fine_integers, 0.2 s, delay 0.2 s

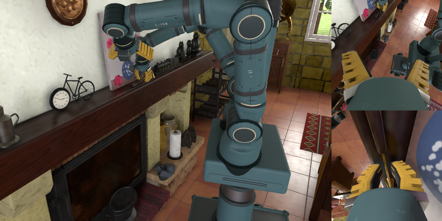R 571 -316 1084, 3 -31 -95, 97 -21 10, 21. L 447 184 1320, 8 -76 -65, -99 -11 1, 87. Camera 132 1026 1523, 21 -89 -41, -97 -23 1
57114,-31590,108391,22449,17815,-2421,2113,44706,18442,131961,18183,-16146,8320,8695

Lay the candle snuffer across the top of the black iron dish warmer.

57116,-31594,107876,22443,17817,-2420,1900,44710,18444,131957,18183,-16146,8319,8702
